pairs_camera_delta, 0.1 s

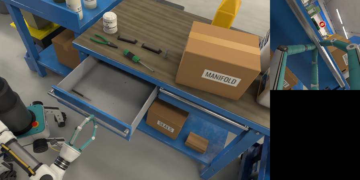R -192 130 911, 49 -78 39, 73 13 -67, 6, tips 0 -4 198, 17 11 199, -4 1 198. Base. Camera 904, 6 -62 -78

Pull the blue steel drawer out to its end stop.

position x=-19 y=+24 z=-24 rotation rx=+0.4 ry=+0.2 rz=-0.2 grip=+53 thumb thumb_x=+0 thumb_y=+34 thumb_z=-18 index index_x=-45 index_y=-27 index_z=-25 middle middle_x=+43 middle_y=-24 middle_z=-30 | base forward=+0 left=+0 turn_left=+0.0
